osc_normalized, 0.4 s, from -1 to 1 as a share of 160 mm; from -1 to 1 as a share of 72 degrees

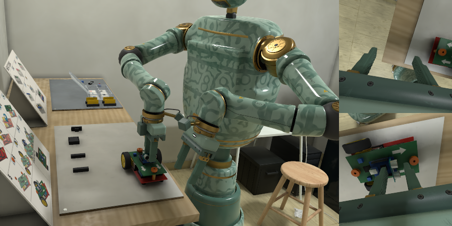R 416 85 942, 0 -1 -100, 21 98 -1, 34. L 416 266 974, 34 -6 -94, -20 -98 -1, 76. Base. Camera 930 840 1410, -57 -75 -33, -81 58 9

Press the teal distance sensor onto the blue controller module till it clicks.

[0.000, -0.039, 0.148, 0.000, 0.000, 0.000, 0.37, 0.000, 0.000, 0.000, 0.000, 0.000, 0.000, -0.38, 0.000, 0.000, 0.000]
